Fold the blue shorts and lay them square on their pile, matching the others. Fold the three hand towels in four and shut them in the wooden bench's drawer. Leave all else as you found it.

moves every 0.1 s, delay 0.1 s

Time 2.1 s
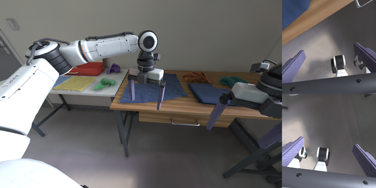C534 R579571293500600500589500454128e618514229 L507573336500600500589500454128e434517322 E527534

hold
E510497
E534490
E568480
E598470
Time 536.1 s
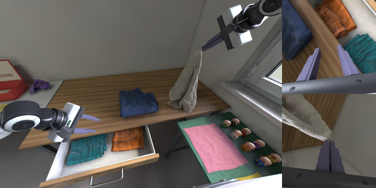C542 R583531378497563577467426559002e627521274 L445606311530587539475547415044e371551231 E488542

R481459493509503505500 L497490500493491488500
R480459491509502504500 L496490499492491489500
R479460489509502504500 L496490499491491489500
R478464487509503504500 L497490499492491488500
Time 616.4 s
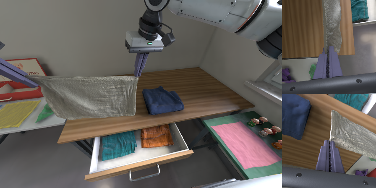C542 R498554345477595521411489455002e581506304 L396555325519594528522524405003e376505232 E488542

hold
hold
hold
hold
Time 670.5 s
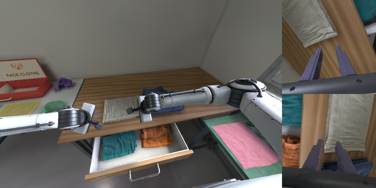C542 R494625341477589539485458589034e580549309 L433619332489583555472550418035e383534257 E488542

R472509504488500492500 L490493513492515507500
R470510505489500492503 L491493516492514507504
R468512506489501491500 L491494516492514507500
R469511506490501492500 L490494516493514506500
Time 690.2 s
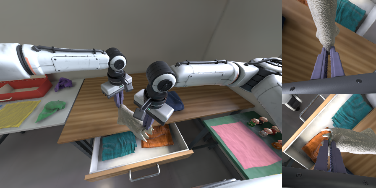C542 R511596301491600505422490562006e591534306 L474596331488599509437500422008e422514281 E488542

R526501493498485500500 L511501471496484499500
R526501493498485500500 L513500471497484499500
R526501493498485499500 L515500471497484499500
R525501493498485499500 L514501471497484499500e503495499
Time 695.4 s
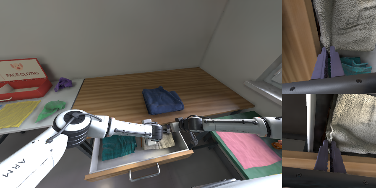C542 R552657336480586548404491475006e623559277 L505657327481586548517551416008e453564281 E488542

R499509505504500501500 L499509505505500501500e501515493
R499504502 L500505502e501507496
hold
L500500500
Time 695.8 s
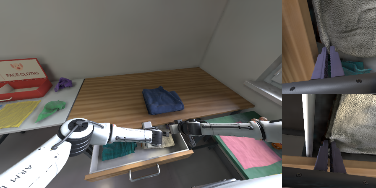C542 R552660338479584551404491475006e622561277 L505660328480584551517554418008e453568280 E488542

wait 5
R500501501 L500500501
R500503503 L499502503
R500504504500500500518 L499505504500500500510
R502503503 L499504503500500500508
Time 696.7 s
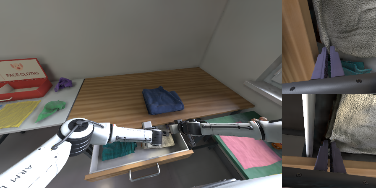C541 R552660338479584550404491475006e621561277 L505660329480584551517554418008e454568279 E488542

R505502502
R506501502
R504500501
hold
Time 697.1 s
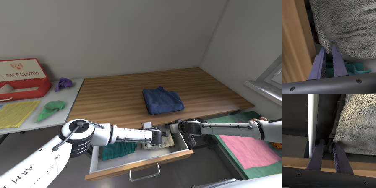C541 R554661339479584551404491475024e622561277 L505661329481584551517554417015e454569279 E488542

hold
hold
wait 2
R502497498 L499495502
R504492496 L500490499
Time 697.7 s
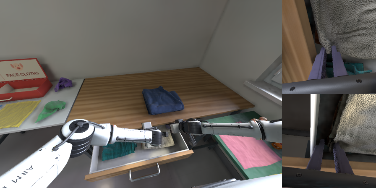C542 R554660339479584550404491475024e623560276 L505661329481584551517554418015e454568279 E488542

R506486493 L501485494
R507481489 L502481489
R508474484 L501473484
R506468480 L498467479500500500510
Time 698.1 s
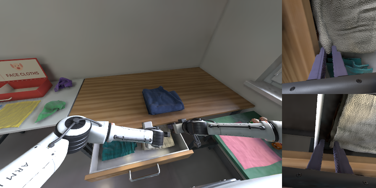C542 R557652334479584551404491475024e627555272 L505653324480584551517554418016e450565281 E488542

R506463478 L492462476e483479509
R507461479 L486461474500500500524e480478508
R507464483 L482463477e478479506
R505468488 L479468482500500501510
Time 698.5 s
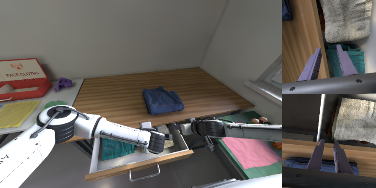C541 R560636325479584551404491475024e634545262 L500636314481584552517555418040e442556285 E488542

R503478493 L482477488
R501486496 L487486493
R501494498 L494494497499499500500
hold
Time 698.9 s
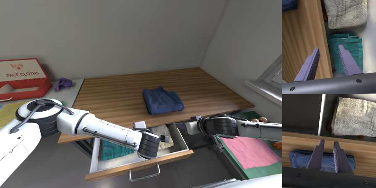C542 R561629323479584551404491475024e636541258 L494629310481584551517554418050e436552285 E488542

hold
hold
hold
R490501497498500500500 L492502496498501499497
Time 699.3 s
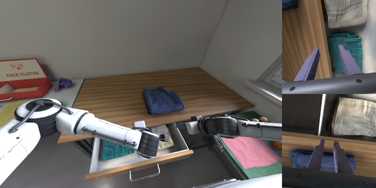C542 R561629323479584551404491475024e636541258 L494629310481584551517554418050e436552285 E488542

R479503493496500499500 L483504491496501498494
R468504490493500498500 L474506488494501497500
R462505487491500498503 L469507485493501496489
R459506485490501498500 L468507484492501496500
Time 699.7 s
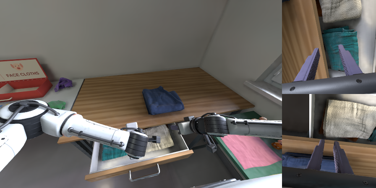C542 R548631319480589542404490476024e630548270 L484631305485588545518547413050e422552282 E488542

R458506485490501498500 L468507483492501496485
R458507486490500498500 L468508484492502496500e459492483
R458507486490500498500e461517538 L468510484491502496500
R459508486491500498500 L470510486492501497500
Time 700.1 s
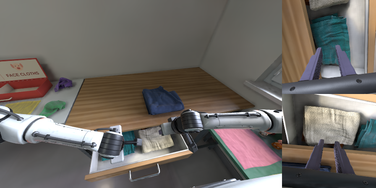C542 R528634312484595527403490478027e615558287 L469635297493594532518533407035e404549275 E488542

R459510487492500498503 L471511487493500498496
R459512488492500498500 L473512488493500498500
R459512488492500499500 L474513489493500498500
R460513488492500499500 L474514489494500499500
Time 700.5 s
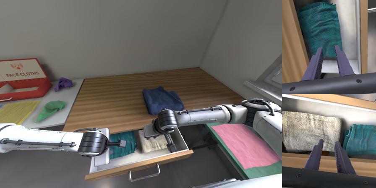C542 R512638307487598516403490479030e596565298 L458640293496597523519524405031e392548266 E488542

R461516489492500499500 L475516490494500499497
R463521490492500499500 L479520492494500499500
R467526491492500499503 L482525493494500499500
R475533493493500499500 L488531495495500499500
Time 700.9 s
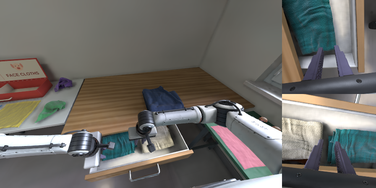C542 R496647303489599504402490481030e578572301 L449649289497599515519515403028e386550259 E488542

R483537496495499500500 L493534498496500500500e504513501
R490531498497499500500 L496529499e506512503
R495522499499500500500 L498519500499500500500e503508501
R498511499 L499510499e501504500
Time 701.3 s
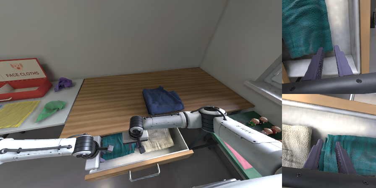C542 R490661301490600498402490481033e570578299 L446661288497599511519511402028e388555259 E488542

hold
hold
hold
R500503501 L500503501
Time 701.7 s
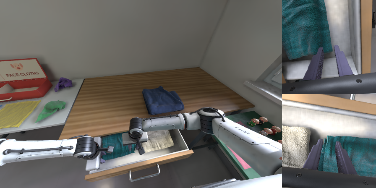C542 R490661301490599499402490481033e570578299 L447662288498599510519511402028e388555259 E488542

R500507500 L500506501
R501511500499500500500 L501510500
R501513500 L501513500500499499500
R501514500 L500514500
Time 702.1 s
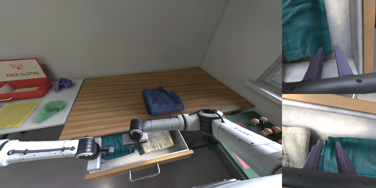C542 R491666301490599498402490481033e570580298 L447666288498599510520510402028e389558260 E488542

R500514500 L500513500
R500511500 L500511500
R500507500 L500508500
R500504500
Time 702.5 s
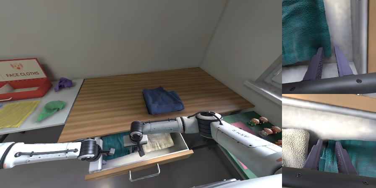C542 R491670301490599498402490481033e569581296 L447670289498599510520511403028e390561259 E488542

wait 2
L500501500
hold
R500502500 L500503500
R500504500 L500504500
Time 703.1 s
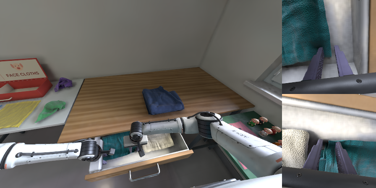C541 R491671301490599498402490481033e569582296 L447671289498599511520511403028e390561260 E488542

hold
L500503499
hold
hold
R500503500 L500503499
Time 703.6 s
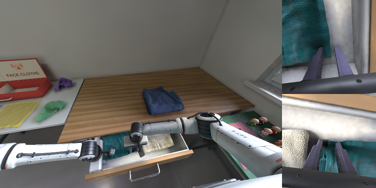C541 R490672301490599498402489481033e569582296 L447671289498599511520511403028e390561260 E488542

R500504500500500500494 L500504499499500500495
R499503499 L500504500
R498503499499500500488 L500504501499500500490
R497503499 L499504503
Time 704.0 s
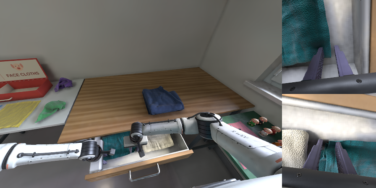C541 R490672302489599498402489481033e569582296 L447671289498599511520511403028e390561260 E488542

R496503499500500499482 L499504503499500500485
R498504499500500499500 L500505501
R498504499500500499494 L500505501499500500496
R497504499 L499505501
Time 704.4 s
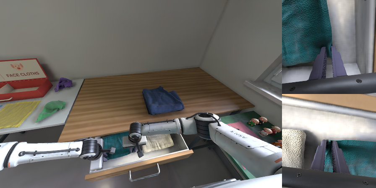C541 R488672301489599498403489481011e567582296 L446671291497599511520512403009e391561260 E488542

R497505499499500499496 L499505501499500499497
R497505499 L499505502
R497505499 L499506502
hold
